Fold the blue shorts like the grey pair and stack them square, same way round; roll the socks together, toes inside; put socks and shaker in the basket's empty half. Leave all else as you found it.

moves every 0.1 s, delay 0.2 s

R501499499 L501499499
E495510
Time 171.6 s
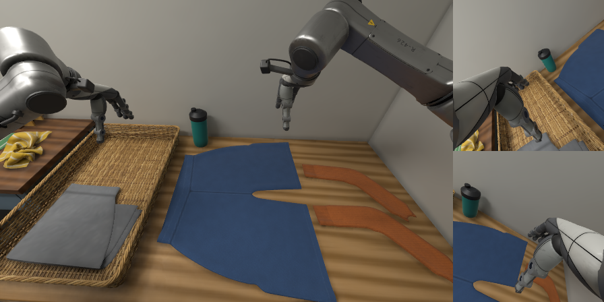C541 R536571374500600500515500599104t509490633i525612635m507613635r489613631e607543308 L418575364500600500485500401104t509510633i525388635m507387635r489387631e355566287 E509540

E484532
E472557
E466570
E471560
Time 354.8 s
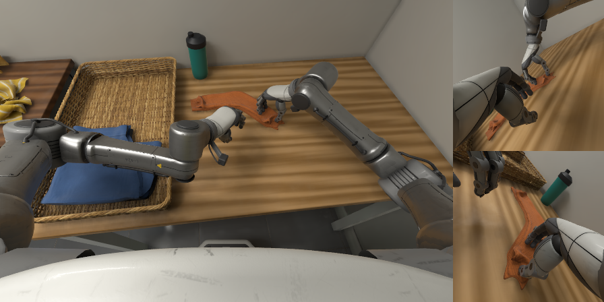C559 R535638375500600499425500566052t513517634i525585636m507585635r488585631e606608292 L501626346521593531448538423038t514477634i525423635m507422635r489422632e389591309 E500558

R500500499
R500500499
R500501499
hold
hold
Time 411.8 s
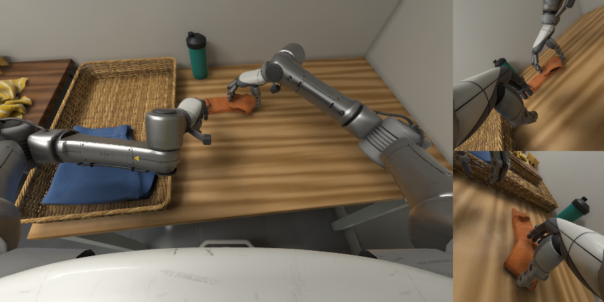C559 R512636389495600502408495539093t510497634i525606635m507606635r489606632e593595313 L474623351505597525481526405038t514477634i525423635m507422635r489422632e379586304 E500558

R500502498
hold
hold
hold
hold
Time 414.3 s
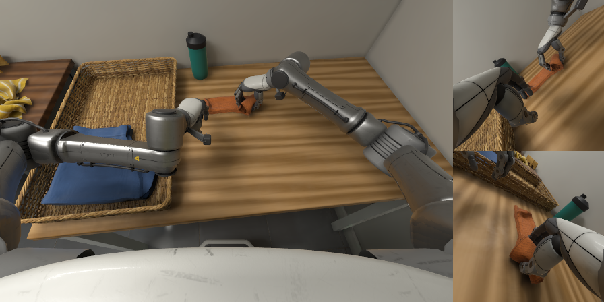C559 R515639387492600503409491540034t514525634i525576635m507576635r489575632e597597309 L474623351505597525481526405038t514477634i525423635m507422635r489422632e379586304 E500558

R502499498t500504499i500497499r500496500
R502499498500500501500t499497501i500500501
R502499498500500502500t499496502r500497499
R502499498t499496502i500501501m500500501
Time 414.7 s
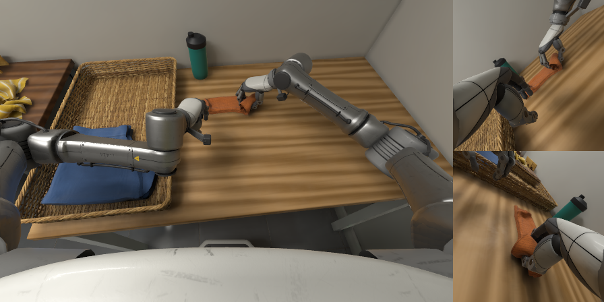C559 R516638387490599504409489539016t517537632i524568634m507571634r489569632e598598308 L474623351505597525481526405038t514477634i525423635m507422635r489422632e379586304 E500558

R502499499501500501500m500499501r500497500
R502499499i501500500
Ri501499500m500498500r500497500
hold
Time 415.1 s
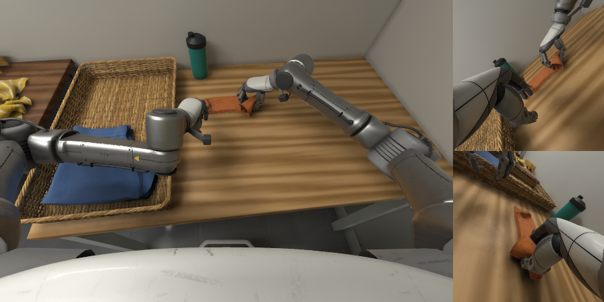C559 R517638387488599505409487539022t516532634i524570635m507570635r489566631e599598307 L474623351505597525481526405038t514477634i525423635m507422635r489422632e379586304 E500558

hold
hold
R500498499499499498500
R500497499498499496500t500504499i499497500m500498500
R499497499497498494500t501510497i499494498m500497499
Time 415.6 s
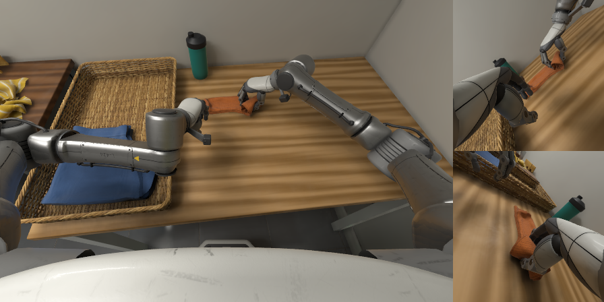C559 R517638387489599504409488539021t515532634i525569635m507569635r489564631e599598307 L474623351505597525481526405038t514477634i525423635m507422635r489422632e379586304 E500558

R498497500497498492500t501516495i499491497m500495498r500499500
R497497500497498491500t501514496i499492498
R497496500497497491500t500511497
R497497500497497491500t500510497m499497499r500499500
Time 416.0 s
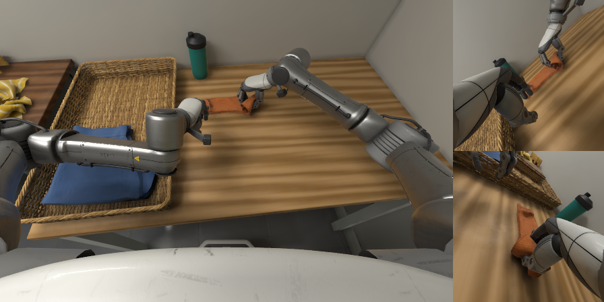C559 R517638387500600500407500537009t517539632i524564634m507566634r489564631e596594312 L474623351505597525481526405038t514477634i525423635m507422635r489422632e379586304 E500558

R497496502496497490500t500510497i499493498m499496500r500498500
R497496502496497489500t500510497
R496496502496497489500t500509497r500498500
R496497501497497488500t500506498i500495498r500498500
